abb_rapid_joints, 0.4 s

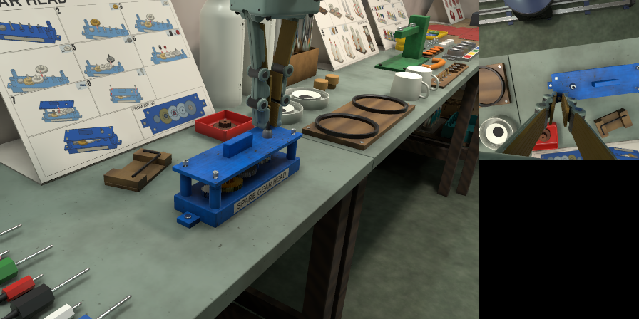R joints -13 58 94 0 27 -153, 843 182 91, 0 0 -100, 24 97 0, 15. Torso joints 233. Base. Camera 464 774 331, 53 -73 -42, -80 -60 4
MoveAbsJ [-12.6,58.1,94.4,0.1,27.4,-153.4], vmax, fine, tool0;
g_MoveTo 14.5;
Set_torso [232.9];
Set_base [0.0,0.0,0.0];

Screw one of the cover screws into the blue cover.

MoveAbsJ [-12.6,58.1,94.3,0.1,27.6,-160.3], vmax, fine, tool0;
g_MoveTo 6.5;
